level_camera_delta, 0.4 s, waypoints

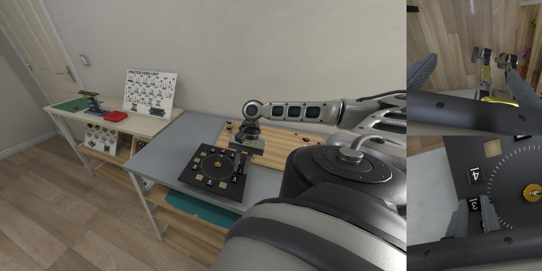R 134 371 332, -13 94 -32, -93 0 38, 21. L -425 111 -88, 0 100 0, 66 0 75, 110. Base. Head -49 34. Camera 428, 0 56 83, 100 0 0

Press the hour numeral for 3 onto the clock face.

R500500500500500500515 L500500501 B500500500
